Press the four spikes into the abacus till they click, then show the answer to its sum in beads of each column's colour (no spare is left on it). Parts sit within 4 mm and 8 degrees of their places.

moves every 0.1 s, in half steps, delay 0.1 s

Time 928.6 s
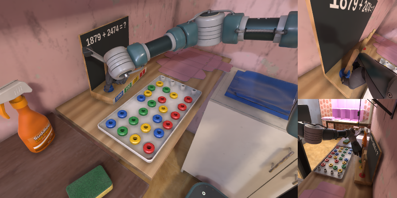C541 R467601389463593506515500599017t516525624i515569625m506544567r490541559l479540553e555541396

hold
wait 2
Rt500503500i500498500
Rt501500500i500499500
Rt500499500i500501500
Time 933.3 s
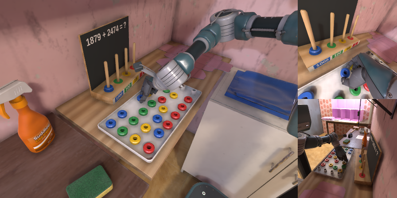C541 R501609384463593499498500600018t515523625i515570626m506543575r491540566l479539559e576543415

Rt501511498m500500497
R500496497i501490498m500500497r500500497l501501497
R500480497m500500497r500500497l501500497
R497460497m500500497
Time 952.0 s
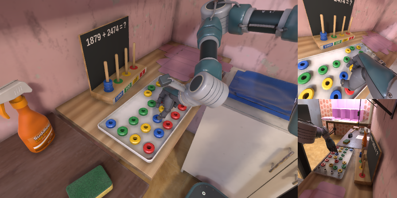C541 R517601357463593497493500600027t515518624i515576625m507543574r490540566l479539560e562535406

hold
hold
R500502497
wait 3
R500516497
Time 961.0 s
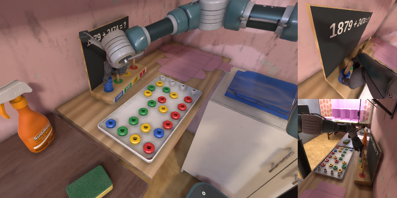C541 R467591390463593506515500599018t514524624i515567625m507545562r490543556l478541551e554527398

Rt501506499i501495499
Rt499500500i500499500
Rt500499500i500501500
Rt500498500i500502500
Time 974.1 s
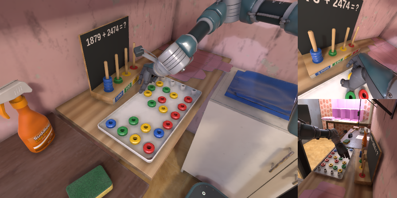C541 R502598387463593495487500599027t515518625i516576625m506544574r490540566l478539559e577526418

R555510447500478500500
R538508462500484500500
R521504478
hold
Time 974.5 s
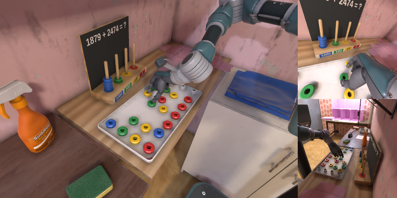C541 R512600377464593490472500596027t515518625i516576625m506544574r490540566l478539559e580527421

hold
hold
hold
R500512497
R502524496501500499500
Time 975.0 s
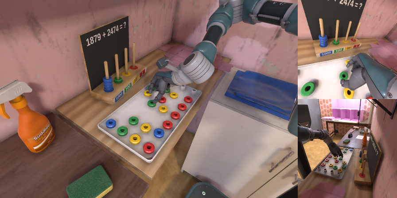C541 R512601377464593489472500596027t515518625i516576625m506544574r490540566l478539559e581527421

R503530494
R502528496
R500526497
R501522499
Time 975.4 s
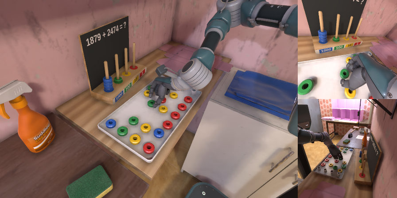C541 R513607377465593490472500596027t515518625i516576625m506544574r490540566l478539559e580530420

R501512499
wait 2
Rt500504500i499498500
Rt500509500i499492500
Rt500502500i500498500
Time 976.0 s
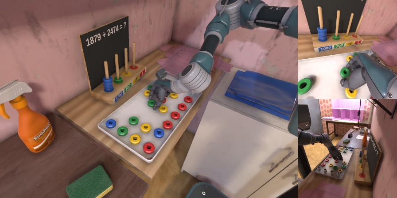C541 R513609377465593490472500596026t515518625i515575625m506544574r490540566l478539559e580532420

Rt501506499i501494499m500500499r500500499l501500499
Rt500502499i500497499m499500500r500500501l501500500
Rt501507499i501493499m500500499r500500499l500500499
Rt501510498i501489498m500500497r500500497l500500497
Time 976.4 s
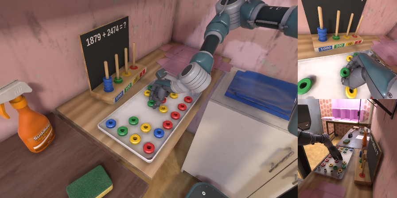C541 R513609377465593490472500596018t515523624i515571625m506544573r490540565l479539559e580532420

Rt500512498i501488498
R500496497i501489498m500500497r500500497
R499480499m500500497r500500497l501501498
R497460500m500500497l501501498
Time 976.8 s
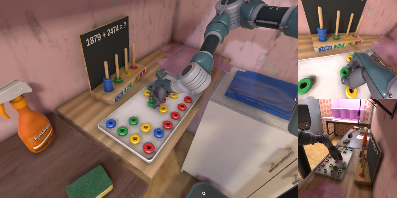C541 R513609377465593490472500596017t515524624i515569625m506544570r490540562l479539556e580532420

R487446509500506500500t501511497m500500497r500500497l501501498
R475438523500512500500m500500497r500500497l500500498
R457432539500520500500
R445428550500524500500m500500497r500501498l500500498
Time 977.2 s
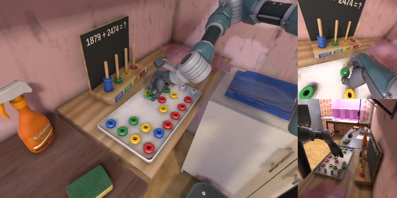C541 R510599379464593491476500597017t515525624i515569625m506544567r490540559l479540554e580526420

R440428555500526500500
R438428557500524500500
R438430557500524500500m500501498r499501499l500501499
R437432558501524501500
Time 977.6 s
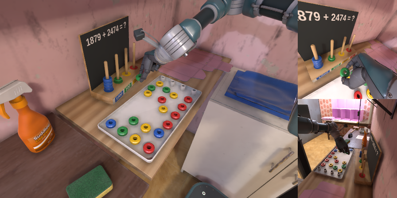C541 R498585391463593497493500600017t515525624i515569625m506544564r491541557l479540552e578519419

R437436555501524501500
R440440550501522501500r500501499
R450454537500518500500
R465468527500512500500
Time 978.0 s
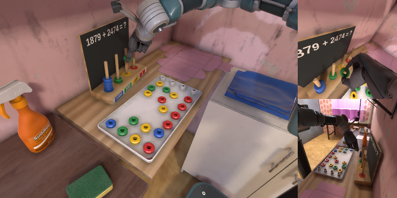C541 R485572403463593503509500600017t515525624i515569625m506545562r490542556l478541551e573513415

R482484513
R494492503501502501500
hold
R502500496
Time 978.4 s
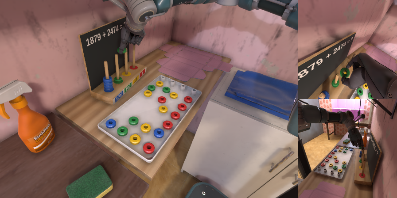C541 R480567407463593505515500599017t515525624i515569625m506545562r490542556l478541551e570512413

hold
hold
hold
R499500496
R493500495
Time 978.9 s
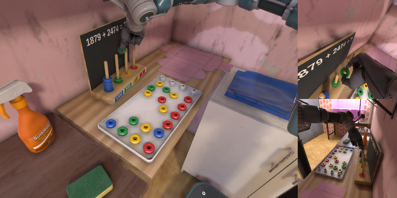C541 R481567407463593505515500599017t515525624i515569625m506545562r490542556l478541551e570512413

R489500494
R488500492
R489500491
R490500493
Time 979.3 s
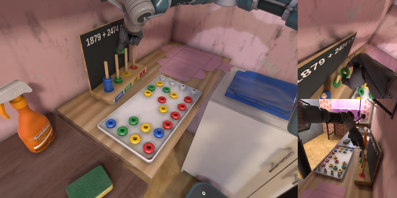C541 R479568406463593505515500599017t515525624i515569625m506545562r490542556l478541551e568512412

R489500494
R489502494
R489502494
R490500493
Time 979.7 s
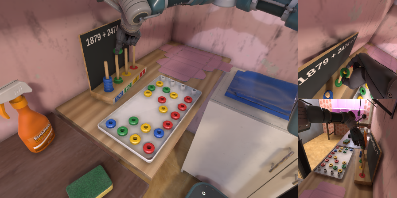C541 R476568406463593505515500599017t515525624i515569625m506545562r490542556l478541551e566513410

R492502494
R496506496
R500510497
R500508497
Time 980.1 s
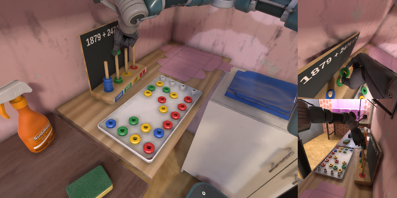C541 R475569405463593505515500599017t515525624i515569625m506545562r490542556l478541551e565513409

R500508497
R500508497
R500508497
hold
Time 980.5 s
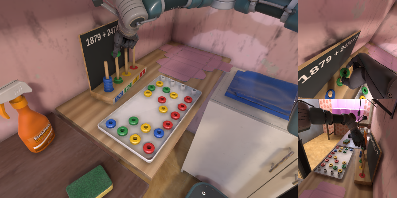C541 R475571405463593505515500599017t515525624i515569625m506545562r490542556l478541551e565514409

hold
hold
R500522497
R500546497
R501572499
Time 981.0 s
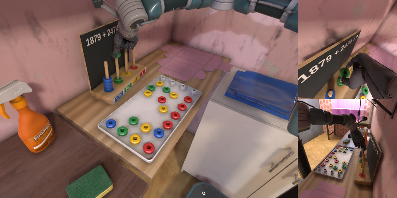C541 R475572405463593506515500599017t515525624i515569625m506545562r490542556l478541551e565515409

R501580499
R503582497
R502574496
R500556497
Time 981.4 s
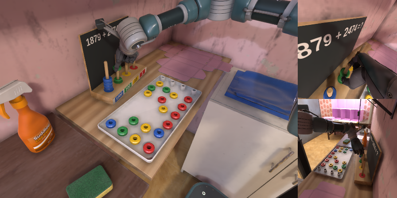C541 R475588405463593505515500599017t515525624i515569625m506545562r490542556l478541551e563523408

R501540499
R501520499
R500506497
hold
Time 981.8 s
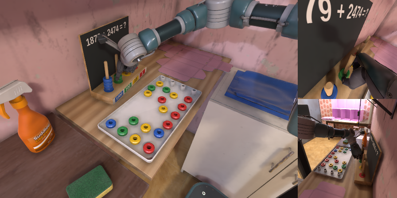C541 R475597405463593505515500599017t515525624i515569625m506545562r490542556l478541551e563528407

hold
Rt500507499i501491498r500501500
Rt500502500i500497500r500501500
Rt500499500i500501500r500499500
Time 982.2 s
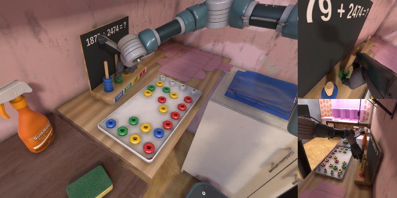C541 R475597405463593505515500599018t515524624i515569625m506545562r490543556l478541551e563529407

Rt500499500i500502500r500499500
Rt500499500i500502500
Rt500498500i500502500
Rt500496500i500504500m500499502r500500501l500499501
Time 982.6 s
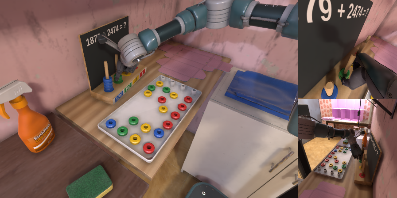C541 R475597405463593505515500599021t515522624i515572626m506545562r490542556l478541551e563529407

Rt500496500i500504500m500499506r500498503l501498503
Rm500498507r500499506l500498505
Rt500498500m500499507
R504496496m500500506r500500503
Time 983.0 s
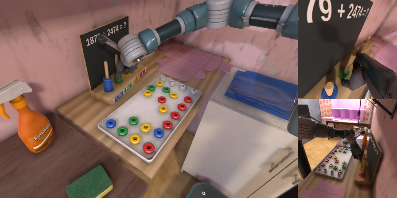C541 R475597405463593505515500599025t515519624i515576626m506543568r490540561l478539555e563529407

R520486495r500500502l501500502
R534476490m500501503r500500502
R542474478500498500500r500500502l501500502
R539484459r500500502l500500502
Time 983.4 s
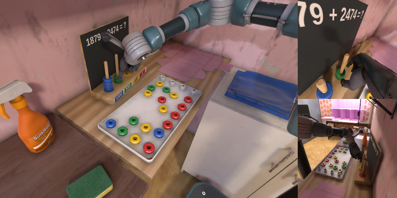C541 R479594404463593505515500599027t514518624i515576626m506544574r490541564l479539557e565527410

R535498432501496499500r500500502
R532506408501494499500
R529514392500492500500l500500501
R529516389500492500500
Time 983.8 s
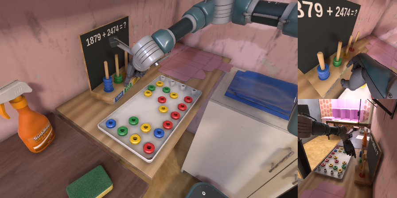C541 R487594390463593505511500599027t514518624i515576626m506544574r490541566l479539559e565526410

R529520389499492499500
R527518391499492499500
R526518392500494500500
R524518399500494500500e465532453
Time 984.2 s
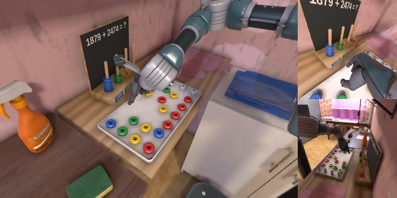C541 R492598368463593502506500600027t514518624i515576626m506544574r490541566l478539560e559529403

R519514420500494500500e477540464
R514510444e488546473
R508504471e498530489
R503502489e500512497
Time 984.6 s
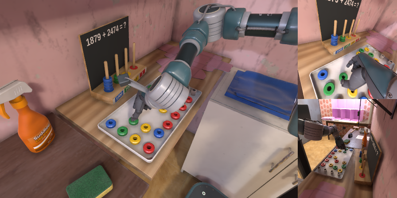C541 R496601353463593501503500600027t514518624i515576626m506544574r490541566l478539560e554537396

Re501502501
hold
hold
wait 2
R500518500501500499500e506522500
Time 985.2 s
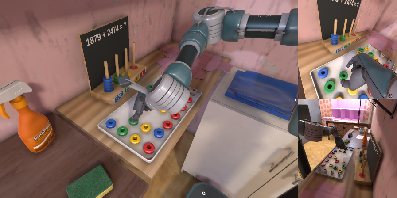C541 R496601352462593501503500600027t514518624i515576626m506544574r490541566l478539560e554538395

R500536500e511546498
R500542500e516558496
R500534500e517552498
R501522499e511534498
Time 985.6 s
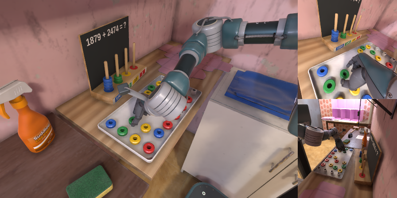C541 R496607353463593501503500600027t514518624i515576626m506544574r490541566l478539560e555546394

hold
hold
hold
Rt500505500i500494500
Rt500511500i500489500
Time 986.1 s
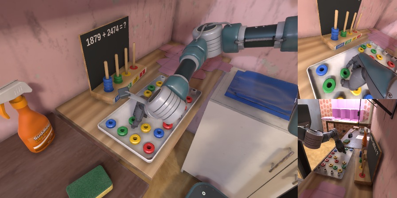C541 R496609353463593501503500600027t515518624i515576626m506544574r490541566l478539560e557550394

Rt501504499i501496499
Rt501509498i501492498m500500497r500500498l501500498
Rt501511498i501489497r500500497
Rt500507499i500493499m500500497l501500497
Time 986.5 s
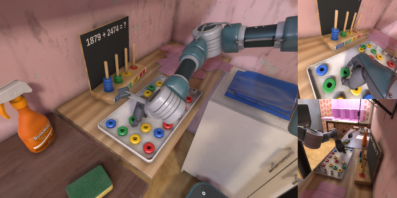C541 R496609353463593501503500600017t515524624i516569625m507544573r490541565l479539559e557550394

R501488499t500503500i500496500m500500497r500500497l501500497
R500470500m500500497r500500497
R498454510m500500497l500501498e497464514
R493446525m500500497r499501498e495438521
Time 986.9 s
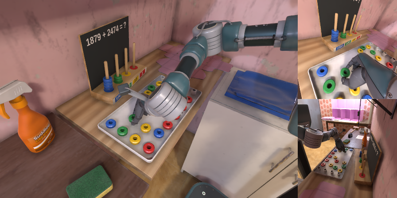C541 R496605353463593501503500600018t515524624i515569625m507544569r491540561l479539555e556548394

R489442548500502500500t501506499i501494499e501414534
R486438570500504500500e516416545
R484436583499506501500
R482436587499506501500
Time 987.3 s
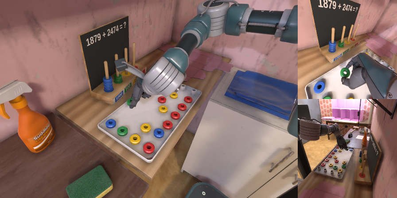C541 R493593364463593502505500600017t515524624i515569626m507544566r490541560l479540555e557534401

R481438588500506500500
R479440590501506499500
R479442590500506500500
R478444588500506500500
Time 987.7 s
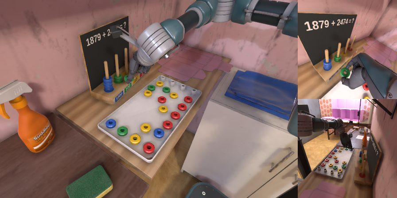C541 R489581383463593503509500600017t515524624i515569626m507544566r490541560l479540555e564524409

R474446587501506501500
R470450582501506501500
R472458570501506501500
R477468551
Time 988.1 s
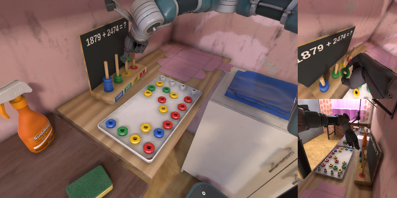C541 R483570401463593504513501599017t515524624i515569626m507544566r490541560l479540555e570518414

R486482529l500500499
R494492511
hold
hold
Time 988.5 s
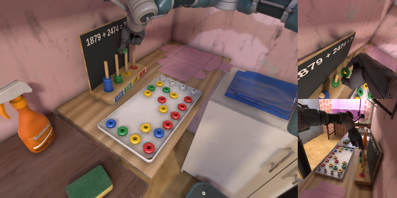C541 R481567407462593505514500599017t515524624i515569626m507544566r490541560l478540554e570516414

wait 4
R500498497
hold
R496498496
R492500494
R490500493
R492500494
